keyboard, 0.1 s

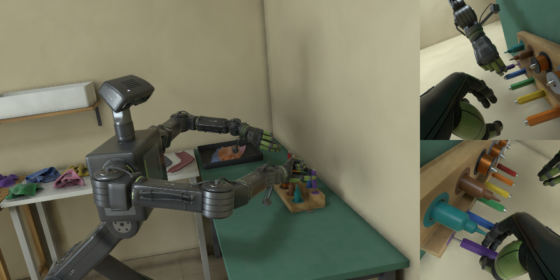R 314 546 1213, 97 24 0, 1 0 100, 13, tips 15 33 124, 23 61 125, 6 62 125, -10 43 56, -22 42 51. L 227 488 1422, 93 34 -15, 13 9 99, 29, tips 15 -25 125, 24 -69 126, 7 -69 125, -10 -40 66, -21 -39 60. Base. Camera 663, -4 29 96, 99 12 0

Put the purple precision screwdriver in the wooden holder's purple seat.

R> f3 x13
